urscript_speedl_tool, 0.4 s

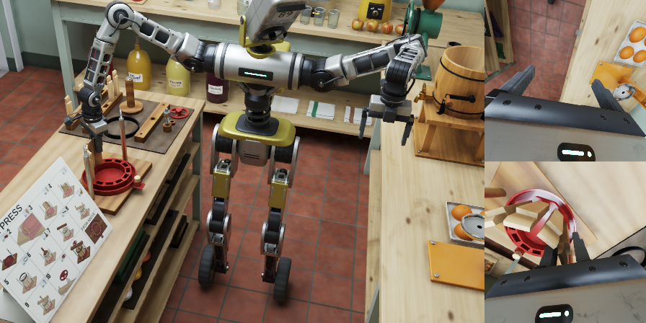R -465 1141 1578, 0 100 0, -68 0 73, 28. L 450 847 1278, 0 100 0, 98 0 -21, 110. Base. Camera 1273, 3 60 80, 100 -5 0

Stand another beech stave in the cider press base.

speedl(in_tool([0.000, 0.000, -0.024, 0.00, 0.00, 0.00]), a=5) # right
rq_move(190) # right
speedl(in_tool([0.000, 0.000, 0.000, 0.00, 0.00, 0.00]), a=5) # left
rq_move(0) # left
set_base([0.000, 0.000, 0.000])
